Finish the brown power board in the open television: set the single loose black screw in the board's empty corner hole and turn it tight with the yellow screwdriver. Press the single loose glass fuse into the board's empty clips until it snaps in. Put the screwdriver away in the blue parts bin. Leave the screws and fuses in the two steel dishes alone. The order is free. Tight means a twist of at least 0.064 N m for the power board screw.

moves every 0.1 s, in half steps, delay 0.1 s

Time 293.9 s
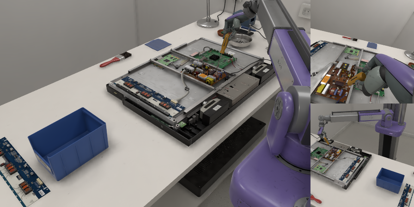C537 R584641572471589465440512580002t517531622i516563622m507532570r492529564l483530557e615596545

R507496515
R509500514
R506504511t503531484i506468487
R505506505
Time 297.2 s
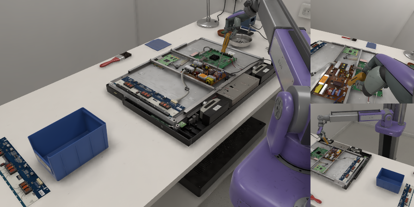C537 R585641573471589465441511580002t516530621i516563622m507532570r492529564l483530557e615596545

R496504491
R497506495
R499504496
R500502498
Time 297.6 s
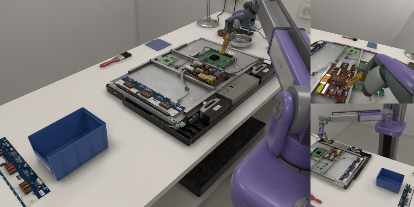C537 R584643572471589465441512580002t516530621i516563622m507532570r492529564l483530557e615597544

hold
R500498498
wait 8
R502498500
hold
hold
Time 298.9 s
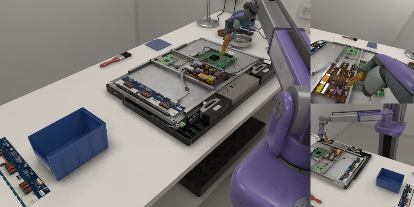C537 R585643572471589465441512580002t516530621i516563622m507532570r492529564l483530557e615597545

hold
R500496500
hold
hold
hold
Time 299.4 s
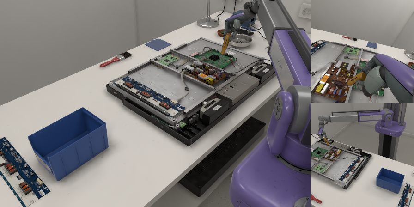C537 R585643573471589465441512580002t516530621i516563622m507532570r492529564l483530557e615597545

hold
R502498498
hold
R500498498
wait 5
R502498500
hold
hold
hold
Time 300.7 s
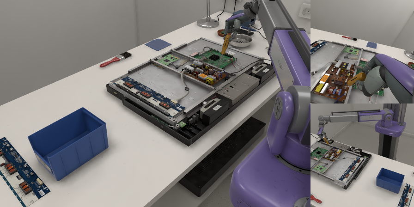C537 R585643573471589465441512580002t516530621i516563622m507532570r492529564l483530557e615597545

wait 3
R500494498
R497488497
R497478497
R500468498
R493456497
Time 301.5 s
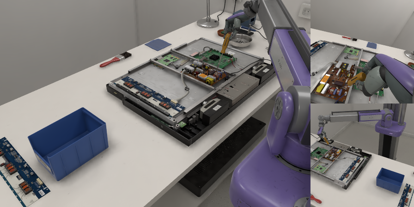C537 R585640573471589465441511580002t516530621i516563622m507532570r492529564l483530557e615594545

R480452494
R446454485503498495500
R411462478508496490500
R394476473510496490500
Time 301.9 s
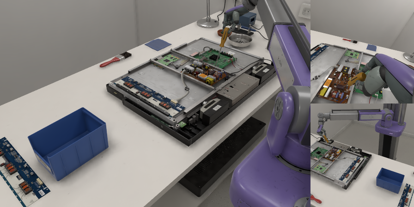C537 R577631571473590467440512579002t515530621i516563622m507532570r492529564l483530557e604585542

R390486472510496490500
R389492470510496490500
R394496473509496492500
R396496473509498492500
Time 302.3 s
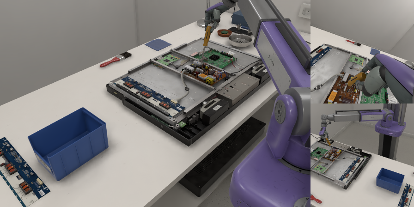C537 R554629566482595473439511578002t515530621i516563622m507532570r492529564l483530557e582583534

R393494468510498492500
R394494463510496492500
R393494459510496490500t502531486i506468487
R399494456510496490500
